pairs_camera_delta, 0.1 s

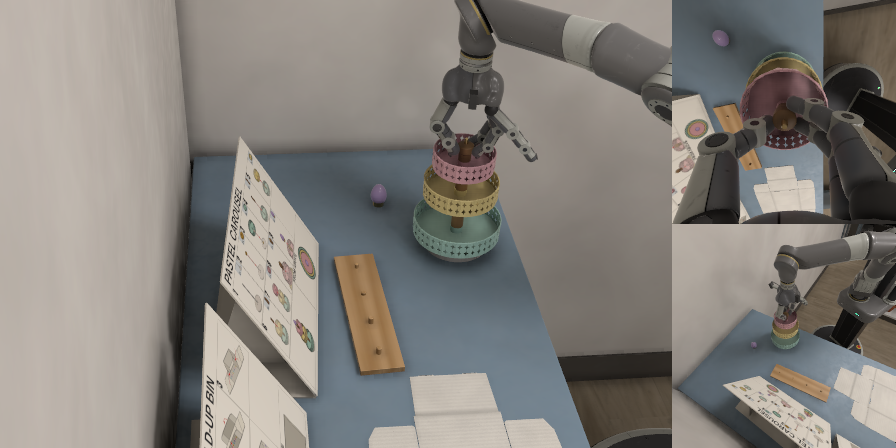R 250 -149 1841, -1 79 61, 99 8 -8, 22, tips 0 -23 175, 30 11 177, 0 22 178, -30 122 159. Base. Camera 1245, 1 -79 -61

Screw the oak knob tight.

position x=-1 y=+0 z=+0 rotation rx=+0.0 ry=+3.0 rz=+2.3 grip=-16 thumb thumb_x=+0 thumb_y=+20 thumb_z=-7 index index_x=+0 index_y=-14 index_z=-6 middle middle_x=+0 middle_y=-17 middle_z=-5 ring ring_x=+0 ring_y=-8 ring_z=+6 | base forward=+0 left=+0 turn_left=+0.0
